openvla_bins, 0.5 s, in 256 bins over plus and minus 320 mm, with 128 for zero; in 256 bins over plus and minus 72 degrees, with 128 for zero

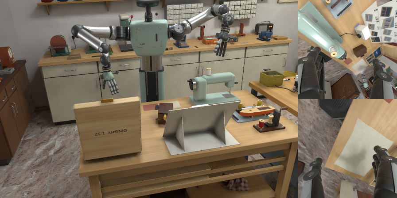R -298 -70 1931, 6 91 41, 68 26 -68, 126, tips 0 -75 145, 23 74 147, 0 74 147, -23 74 147. L 493 -332 1829, -28 95 12, -45 -2 -89, 126, tips 0 76 145, 23 -74 147, 0 -74 147, -23 -74 147. Base. Camera 1675, -4 -91 -41

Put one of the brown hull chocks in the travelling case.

128 128 128 128 128 128 255 128 128 128 128 128 128 128 128 128 128 128 128 126 149 126 137 78 140 255 128 128 128 128 128 128 128 128 128 128 128 128 128 128 128
